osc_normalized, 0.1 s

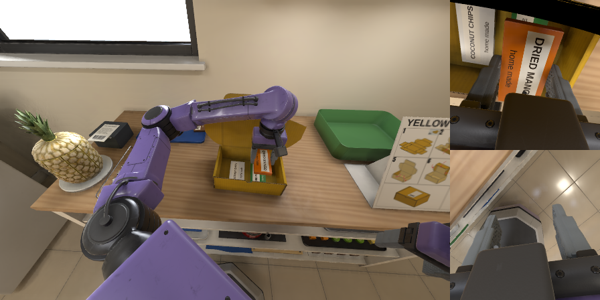R 390 -204 136, 26 0 -97, 0 -100 0, 67. L 463 157 104, 0 0 -100, 52 -85 0, 57. Base. Head 38 46. Camera 113 49 504, 55 43 -72, 62 -79 0

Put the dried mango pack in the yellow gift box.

[0.000, 0.000, 0.000, 0.000, 0.000, 0.000, -0.42, -0.001, 0.000, -0.110, 0.000, 0.000, 0.000, -0.14, 0.000, 0.000, 0.000, 0.000, 0.000]
